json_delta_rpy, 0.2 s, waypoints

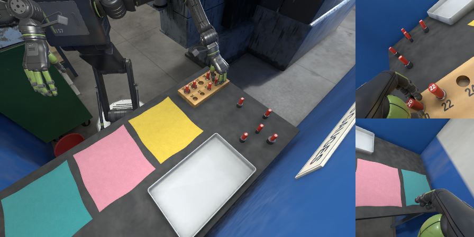R 424 45 273, 0 0 -100, 100 0 0, 96, tips 15 -12 123, 21 106 124, 4 106 125, -13 107 122, -28 104 102. L 250 702 55, 3 2 -100, -81 -59 -3, 17, tips 15 -30 125, 24 -61 125, 6 -63 126, -10 -42 56, -22 -42 51. Base. Camera 916 457 705, -56 3 -83, 7 100 -1

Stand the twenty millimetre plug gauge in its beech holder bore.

{"left": {"position": {"x": 0.0, "y": 0.1, "z": 0.2}, "grip": 0.44, "thumb": {"thumb_x": 0.0, "thumb_y": 11.2, "thumb_z": 0.0}, "index": {"index_x": 0.5, "index_y": -14.6, "index_z": -0.4}, "middle": {"middle_x": 0.0, "middle_y": -13.0, "middle_z": -0.9}, "ring": {"ring_x": 0.0, "ring_y": 1.7, "ring_z": 5.1}, "little": {"little_x": 0.0, "little_y": 1.6, "little_z": 4.6}}}
